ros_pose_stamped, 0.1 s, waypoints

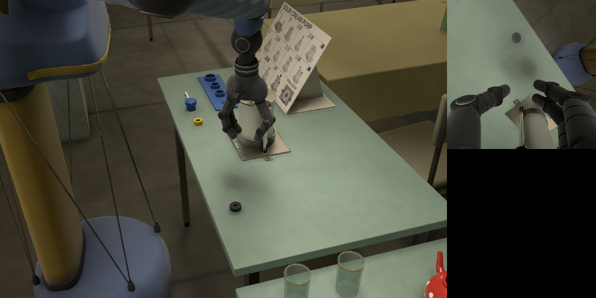R 538 -378 167, 0 1 -100, -82 57 0, 44, tips 0 -34 176, 15 33 178, -15 33 178. Base. Camera 336 -1520 876, 10 83 -55, 99 -14 -3
pose: {position: {x: 0.5382, y: -0.3776, z: 0.1666}, orientation: {x: -0.466, y: 0.885, z: 0.003, w: 0.001}}
gripper: {position: 0.0440}
thumb: {thumb_x: 0.0000, thumb_y: -0.0338, thumb_z: 0.1762}
index: {index_x: 0.0152, index_y: 0.0328, index_z: 0.1781}
middle: {middle_x: -0.0152, middle_y: 0.0326, middle_z: 0.1781}
base: {forward: 0.0000, left: 0.0000, turn_left: 0.000}

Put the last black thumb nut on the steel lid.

pose: {position: {x: 0.5098, y: -0.4286, z: 0.1204}, orientation: {x: -0.685, y: 0.728, z: 0.003, w: 0.000}}
gripper: {position: 0.0439}
thumb: {thumb_x: 0.0000, thumb_y: -0.0346, thumb_z: 0.1761}
index: {index_x: 0.0152, index_y: 0.0327, index_z: 0.1781}
middle: {middle_x: -0.0152, middle_y: 0.0330, middle_z: 0.1780}
base: {forward: 0.0009, left: -0.0005, turn_left: 0.000}
